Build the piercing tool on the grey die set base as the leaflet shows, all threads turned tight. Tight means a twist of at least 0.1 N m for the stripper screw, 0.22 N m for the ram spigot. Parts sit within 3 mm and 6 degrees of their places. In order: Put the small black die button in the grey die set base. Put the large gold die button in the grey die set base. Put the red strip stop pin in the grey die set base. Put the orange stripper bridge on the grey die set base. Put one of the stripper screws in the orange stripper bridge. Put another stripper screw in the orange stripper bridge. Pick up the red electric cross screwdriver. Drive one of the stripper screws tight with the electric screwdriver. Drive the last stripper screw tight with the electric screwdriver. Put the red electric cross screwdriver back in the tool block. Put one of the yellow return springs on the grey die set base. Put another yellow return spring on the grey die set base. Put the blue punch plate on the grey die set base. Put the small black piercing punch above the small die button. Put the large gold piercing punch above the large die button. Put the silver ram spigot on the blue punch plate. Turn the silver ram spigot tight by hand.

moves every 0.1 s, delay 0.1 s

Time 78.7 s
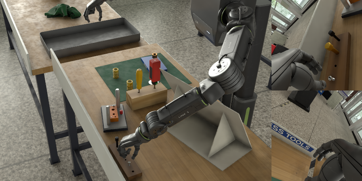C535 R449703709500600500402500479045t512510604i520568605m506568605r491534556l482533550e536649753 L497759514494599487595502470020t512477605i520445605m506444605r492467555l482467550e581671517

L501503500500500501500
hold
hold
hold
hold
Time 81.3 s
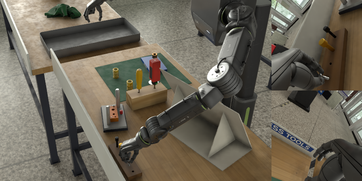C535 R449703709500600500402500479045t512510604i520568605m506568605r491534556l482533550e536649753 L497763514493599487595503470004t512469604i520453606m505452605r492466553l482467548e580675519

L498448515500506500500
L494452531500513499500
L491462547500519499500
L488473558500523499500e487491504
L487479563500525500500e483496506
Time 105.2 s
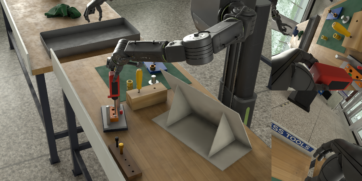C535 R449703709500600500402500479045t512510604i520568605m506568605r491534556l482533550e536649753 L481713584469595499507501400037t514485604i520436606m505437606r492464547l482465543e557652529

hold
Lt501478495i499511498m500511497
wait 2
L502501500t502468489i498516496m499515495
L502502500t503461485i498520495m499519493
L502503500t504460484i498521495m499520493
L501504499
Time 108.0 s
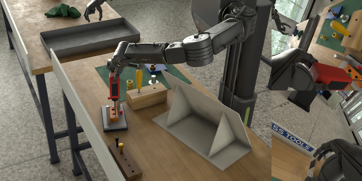C535 R449703709500600500402500479045t512510604i520568605m506568605r491534556l482533550e536649753 L481715584469595499507501400036t513485604i520436606m505437605r492464547l482465543e557653529

hold
hold
hold
hold
hold
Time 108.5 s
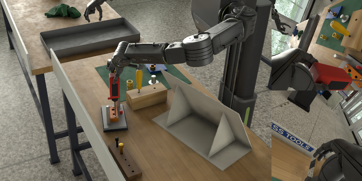C535 R449703709500600500402500479045t512510604i520568605m506568605r491534556l482533550e536649753 L481715584469595499507501400036t514485604i520436606m505437605r492464547l482465543e557653529

hold
hold
hold
hold
hold
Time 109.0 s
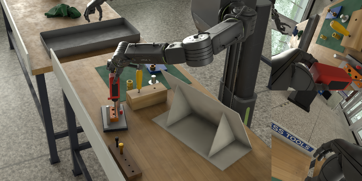C535 R449703709500600500402500479045t512510604i520568605m506568605r491534556l482533550e536649753 L481715584469595499507501400036t514485604i520436606m505437605r492464547l482465543e557653529

hold
hold
hold
hold
hold
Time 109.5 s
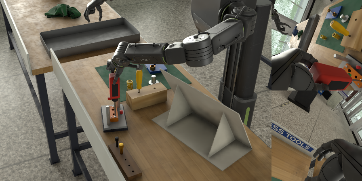C535 R449703709500600500402500479045t512510604i520568605m506568605r491534556l482533550e536649753 L481716584469595498507501400036t515485604i520436606m504437605r492464547l482465543e557653529

hold
hold
L502504501501501500500t494461484i500523494m500515494
Lt489461485
L503504502t484462485i501524493m501511495
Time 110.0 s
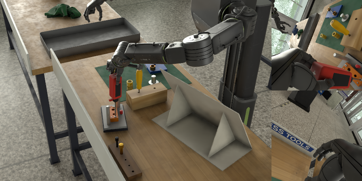C535 R449703709500600500402500479045t512510604i520568605m506568605r491534556l482533550e536649753 L480715584469595497509500400032t529484603i518435606m503443605r492464547l482465543e557653529

Lt482462485
L502503502t481461484
L502500502t480461484
L502497502501501500500
L502496502501495501500
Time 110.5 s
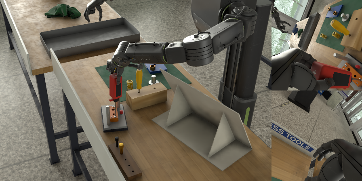C535 R449703709500600500402500479045t512510604i520568605m506568605r491534556l482533550e536649753 L481715584470595497510500400032t529483603i518435606m504442605r492464547l482465543e557652529

L501495502501488501500
L501495503501483501500e501483500
L501495503501480501500t482461484i500523493m501513494e499476503
L501494503501479501500e497472506
L502493502501479501500t485461484i500523494m501516494e497469508
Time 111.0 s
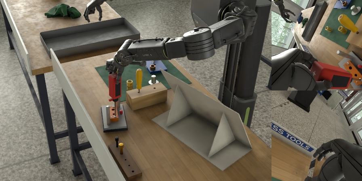C535 R449703709500600500402500479045t512510604i520568605m506568605r491534556l482533550e536649753 L480715584471595491530500405035t522484604i520434606m504439606r492464547l482465543e557647529

L502492502501479501500e496471510
L502491502501480501500t488461483i499522494m500518493e496475510
L503491502501485501500t500461484i495523493m499520491e497482508
hold
hold
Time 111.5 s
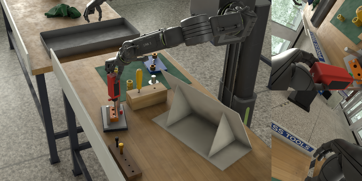C535 R449703709500600500402500479045t512510604i520568605m506568605r491534556l482533550e536649753 L479713584473595484555502416036t512485604i521437605m507437606r492464547l482465543e556636532

hold
hold
hold
L502490501500501500500t502465487i498519495m498518493e502503497
L505479502500502500500t501468489i499517496m498516494e507502493
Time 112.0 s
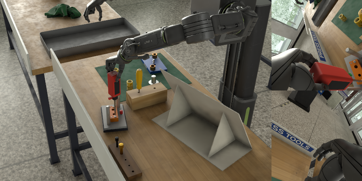C535 R449703709500600500402500479045t512510604i520568605m506568605r491534556l482533550e536649753 L480713584474595484556501417036t514485605i520436605m506437605r492464547l482465543e556635533

L510468507500507500500t501471491i499516497m499515495e511501490
L515465511500513500500t501472492i499515497m499514496e511501490
L519467516500519500500t501473493i498514497m499513496e511502490
L522471519500523500500t501474493i498513497m499512496
L524475521501525500500t500475493
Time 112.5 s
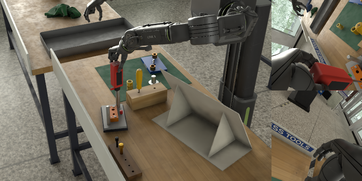C535 R449703709500600500402500479045t512510604i520568605m506568605r491534556l482533550e536649753 L484702588472595487544501410036t513486605i521437606m505437605r492464547l482465543e560635529

L524476522501525500500t500475494
L525477522501525500500i499512498m500511497
L525477522501525500500t501476494
L525477522500526500500
L525477522500526500500e495503503
